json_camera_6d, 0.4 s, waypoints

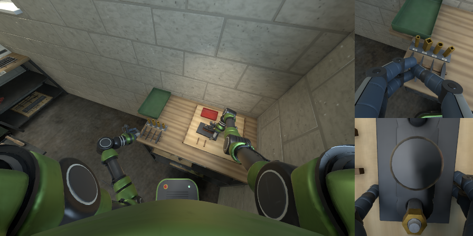R 298 125 1018, -24 44 87, 34 -80 50, 108, tips 0 -61 145, 12 65 146, -12 63 147. L -290 89 822, 7 -27 96, 100 8 -5, 0, tips 0 3 144, 12 -4 146, -12 -4 146. Base. Head 0 58. Camera 964, 0 -53 -85
{"right": {"position": [0.298, 0.125, 1.018], "rotation": [-0.908, -0.416, -0.044, 0.341, -0.798, 0.497], "gripper": 0.108, "thumb": [0.000, -0.061, 0.145], "index": [0.012, 0.065, 0.146], "middle": [-0.012, 0.063, 0.147]}, "left": {"position": [-0.290, 0.089, 0.822], "rotation": [0.060, -0.959, -0.277, 0.996, 0.077, -0.050], "gripper": 0.000, "thumb": [0.000, 0.003, 0.144], "index": [0.012, -0.004, 0.146], "middle": [-0.012, -0.004, 0.146]}, "base": [0.000, 0.000, 0.000], "head": [0.000, 1.011]}

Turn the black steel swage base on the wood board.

{"right": {"position": [0.298, 0.125, 1.018], "rotation": [-0.919, -0.389, -0.060, 0.308, -0.806, 0.505], "gripper": 0.126, "thumb": [0.000, -0.072, 0.145], "index": [0.012, 0.073, 0.146], "middle": [-0.012, 0.071, 0.147]}, "left": {"position": [-0.290, 0.089, 0.823], "rotation": [0.060, -0.959, -0.277, 0.996, 0.077, -0.051], "gripper": 0.001, "thumb": [0.000, 0.003, 0.144], "index": [0.012, -0.004, 0.146], "middle": [-0.012, -0.004, 0.146]}, "base": [0.000, 0.000, -0.001], "head": [-0.001, 1.004]}
